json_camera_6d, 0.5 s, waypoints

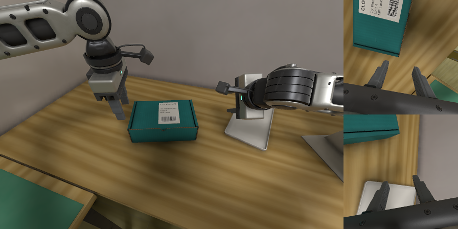R 193 -44 448, -4 0 100, -4 -100 0, 50. L -135 -19 379, 0 69 73, 5 73 -69, 50. Base. Head -4 43. Camera 1242, 0 -73 -68
{"right": {"position": [0.193, -0.044, 0.448], "rotation": [-0.999, 0.037, -0.039, -0.037, -0.999, -0.003], "gripper": 0.050}, "left": {"position": [-0.135, -0.019, 0.379], "rotation": [0.999, -0.037, 0.030, 0.047, 0.727, -0.685], "gripper": 0.050}, "base": [0.000, 0.000, 0.000], "head": [-0.068, 0.749]}

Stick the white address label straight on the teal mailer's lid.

{"right": {"position": [0.193, -0.044, 0.448], "rotation": [-0.999, 0.037, -0.038, -0.037, -0.999, -0.003], "gripper": 0.050}, "left": {"position": [-0.137, -0.019, 0.377], "rotation": [0.999, -0.034, 0.031, 0.047, 0.724, -0.688], "gripper": 0.050}, "base": [0.000, 0.000, 0.000], "head": [-0.068, 0.749]}
